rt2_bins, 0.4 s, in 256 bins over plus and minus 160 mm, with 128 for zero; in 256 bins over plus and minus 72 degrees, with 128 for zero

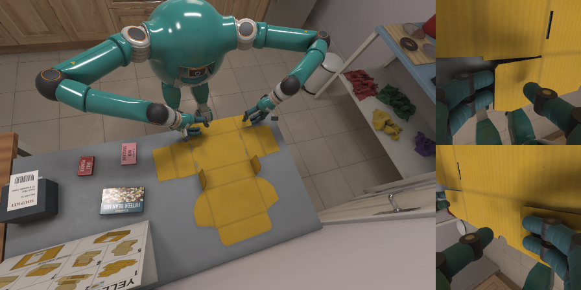R 426 -52 39, 0 71 -71, 0 -71 -71, 29, tips 0 -24 146, 12 22 146, -12 22 146. L 428 174 25, 0 -47 -88, 0 -88 47, 30, tips 0 24 146, 12 -23 146, -12 -23 146. Base. Camera 810 -226 798, -35 26 -90, 31 94 15

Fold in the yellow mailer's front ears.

0 128 128 128 128 128 128 166 128 128 128 128 128 128 128 129 128 128 124 139 128 128 128 194 128 128 128 128 128 128 128 128 128 128 128 128
